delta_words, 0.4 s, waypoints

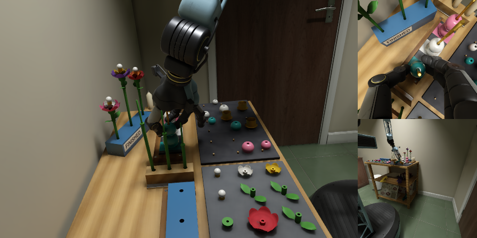R -63 363 666, -24 91 35, 82 0 57, 35, tips 0 -29 176, 30 17 176, 0 29 178, -30 95 176. Base. Camera 1252, -4 46 89, 100 10 0

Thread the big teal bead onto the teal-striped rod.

R up 22 open 3t500498500i500502500m500501501r500500500
